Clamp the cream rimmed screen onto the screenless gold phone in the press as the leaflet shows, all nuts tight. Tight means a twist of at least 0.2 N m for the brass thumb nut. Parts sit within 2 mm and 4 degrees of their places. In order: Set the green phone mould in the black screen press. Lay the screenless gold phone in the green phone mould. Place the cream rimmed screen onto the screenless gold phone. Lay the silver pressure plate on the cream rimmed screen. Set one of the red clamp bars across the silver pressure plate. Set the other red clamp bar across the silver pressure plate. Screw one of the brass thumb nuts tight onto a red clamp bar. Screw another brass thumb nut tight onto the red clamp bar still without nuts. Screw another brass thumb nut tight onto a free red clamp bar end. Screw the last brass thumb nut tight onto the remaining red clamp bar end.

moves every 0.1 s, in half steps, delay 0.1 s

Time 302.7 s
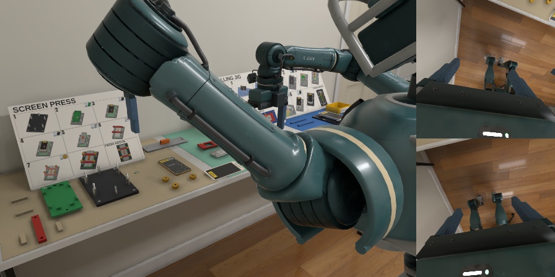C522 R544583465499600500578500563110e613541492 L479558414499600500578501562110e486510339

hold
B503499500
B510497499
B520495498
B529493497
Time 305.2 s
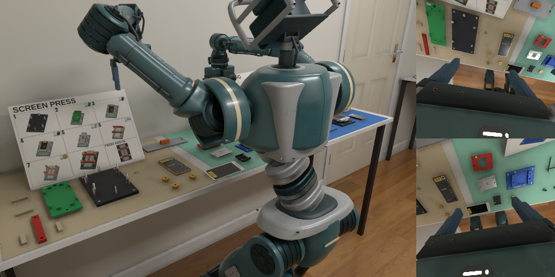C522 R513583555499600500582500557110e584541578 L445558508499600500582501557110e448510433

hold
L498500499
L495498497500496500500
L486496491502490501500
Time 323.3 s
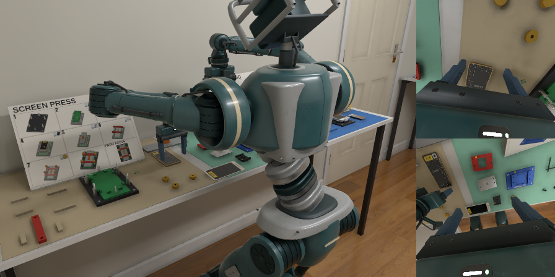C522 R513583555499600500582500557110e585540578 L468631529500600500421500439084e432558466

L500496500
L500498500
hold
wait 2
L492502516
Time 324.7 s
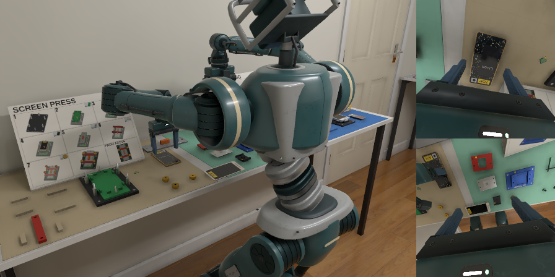C522 R513583556499600500582500557110e585540578 L458634546501600500419500441084e438561477

L499530502
L500520500
L500510500
L500504500
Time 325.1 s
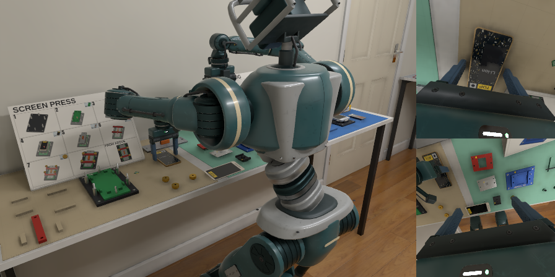C522 R513583555499600500582500557110e585540578 L457640547500600500419501442084e438565478

hold
hold
L500500500500500500495
hold
L500500500500500500495
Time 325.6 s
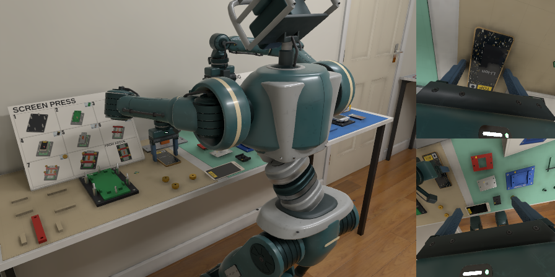C522 R513583555499600500582500557110e585540578 L457641547500600500419501442081e438565478

hold
L500500500500500500495
hold
L500500500500500500495
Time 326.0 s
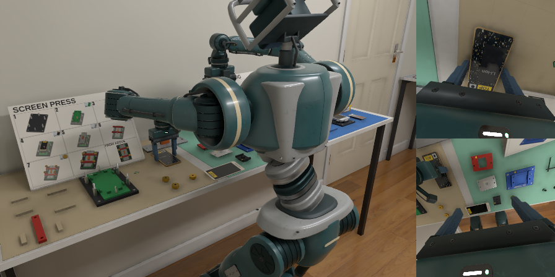C522 R513583555499600500582500557110e585540578 L457641547500600500419500442071e438565478

hold
L500500500500500500495
hold
L500490500
L500472500
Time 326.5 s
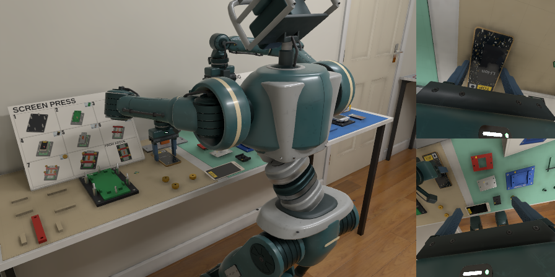C522 R513583555499600500582500557110e585540578 L457641547500600500419500442070e438565478

L498448499
L498426499
L491418487e490456480
Re499506502 L474422467e483456461
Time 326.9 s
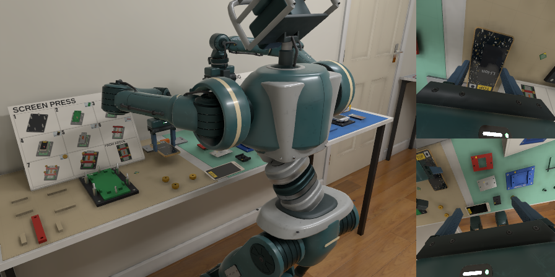C522 R513583556499600500582500557110e585540578 L457628547500600501419501442070e437560477

L457444446
L444472428
L435490418
L431498413
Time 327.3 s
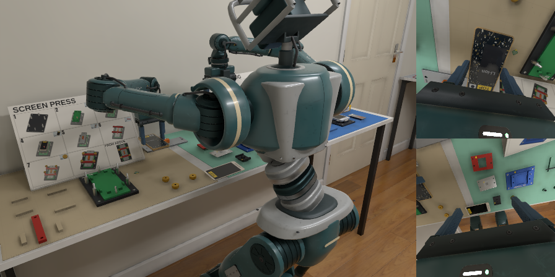C522 R513583556499600500582500557110e584541578 L446618534500600501419501442070e432553463

L433500414
L433500414
L433500414497500501500
L433500414e501504420
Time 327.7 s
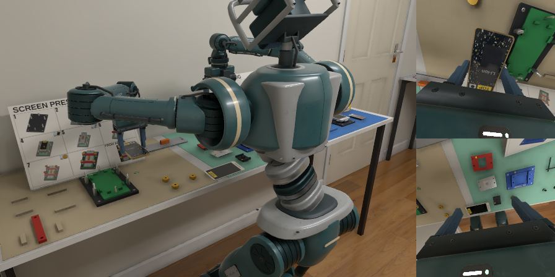C522 R513583556499600500582501557110e584541578 L431618514500600501419501442070e428555442

L434500417e506502419
L435500419
L447516435
L468540460
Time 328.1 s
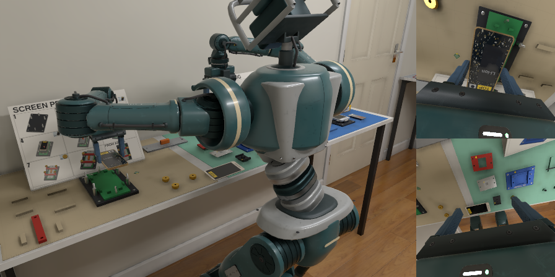C522 R513583555499600500582500557110e584541578 L417619496500600500419500442070e429556424

L486552482
L496544494
L500532500
L500524500
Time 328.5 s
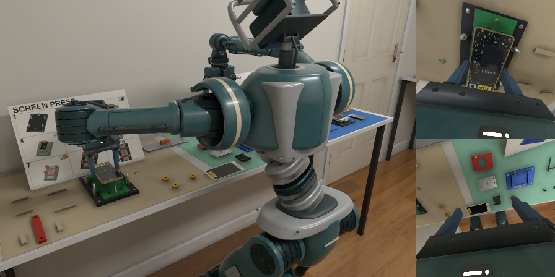C522 R513583556499600500582500557110e584541578 L414628492500600500419500442070e430559421

L500518500
L500512500
L502506501
hold
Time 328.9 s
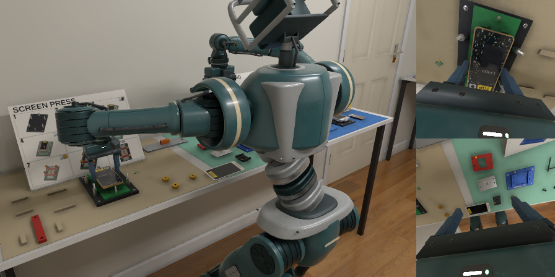C522 R513583555499600500582500557110e584541578 L414632492500600500419500442070e430560421

L500500500
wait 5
L500504500
L501510498501500498500
L501512498
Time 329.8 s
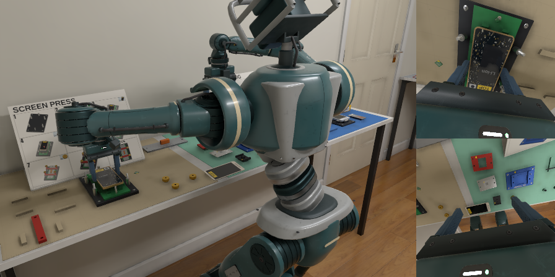C522 R513583555499600500582500557110e584541578 L414633492500600500419500442070e430561421

L500510500
L499512502
L500512500
L500508500
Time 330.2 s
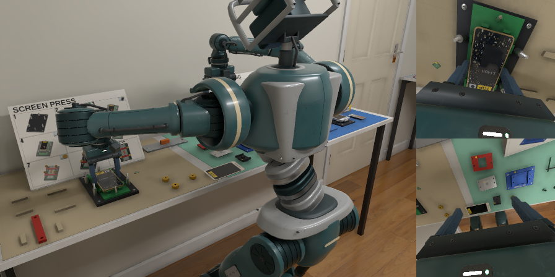C522 R513583555499600500582500557110e584541578 L414636492501600500419501442070e430561422

hold
hold
L500500500500500500514
hold
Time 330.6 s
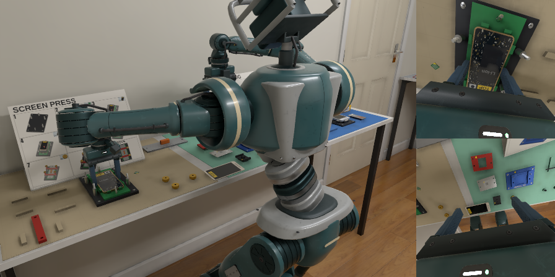C522 R513583555499600500582500557110e584541578 L414637492500600500419500442070e430562422

hold
hold
hold
hold
L500482500
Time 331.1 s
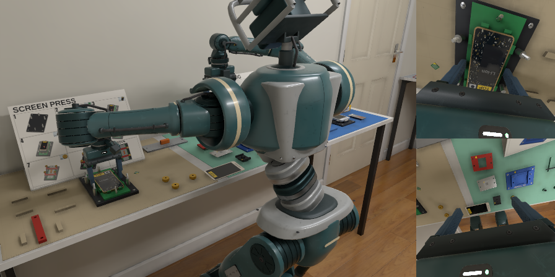C522 R513583555499600500582500557110e584541578 L414637492500600500419500442084e430562422

L502460501
L508438502500504500500
L521426503500510500500
L550436511502522501500e503480495
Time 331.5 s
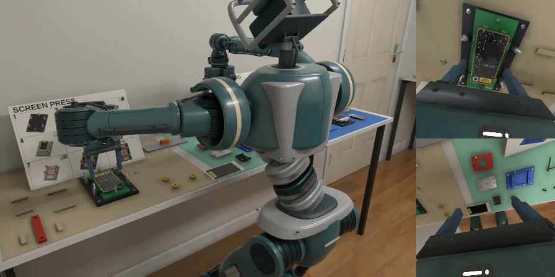C522 R513583555499600500582500557110e584541578 L416626492500600501418501443084e430560420

L576456517501534503500
L592478520501542503500
L600494522502548501500
L604500524502548501500
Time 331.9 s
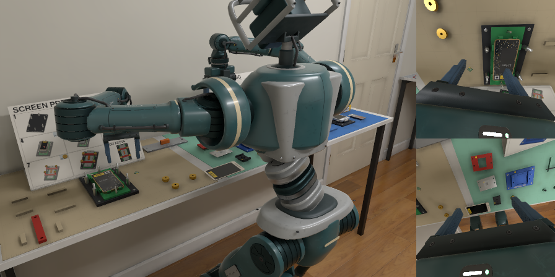C522 R513583555499600500582500557110e584541578 L433618496498600502405499468084e430557420

L606500525503548504500e493488546
L604500524503548504500e494482553
L602500523501548503500e495486564
L604502524501548503500
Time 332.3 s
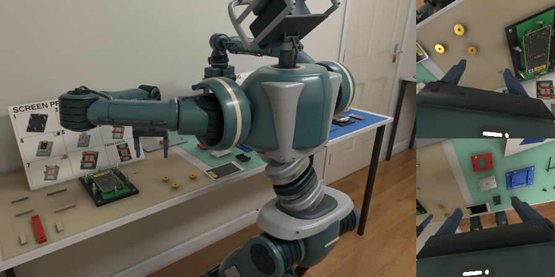C522 R513583555499600500582500557110e584541578 L456618502496600504400496505084e429554430

L606500525503548504500
L605500522500548504500
L602500523500546504500
L602500523500546504500e528486611
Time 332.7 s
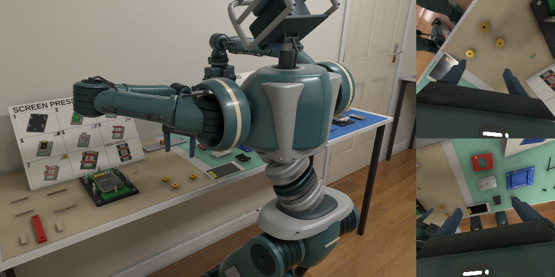C522 R513583555499600500582500557110e584541578 L480618507494600506409492541084e429552449

L604500524500548504500e540484615
L604500524500548504500e552486614
L596502522500544504500
L578512518500536504500
